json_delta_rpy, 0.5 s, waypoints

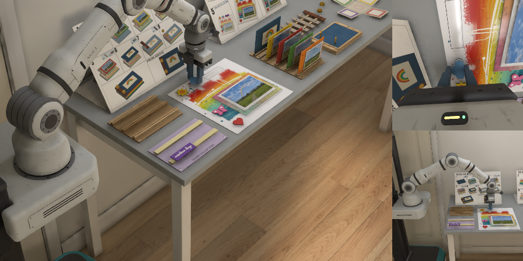R 713 70 28, 0 0 -100, 4 -100 0, 31. Base. Camera -565 -1176 1286, 55 53 -64, 70 -71 1

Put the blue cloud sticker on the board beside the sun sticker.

{"arm": {"position": {"x": -1.2, "y": 0.2, "z": -7.8}, "rotation": {"roll": 0.0, "pitch": -0.1, "yaw": 0.0}, "grip": 0.18}, "base": {"forward": 0.2, "left": 0.0, "turn_left": 0.0}}
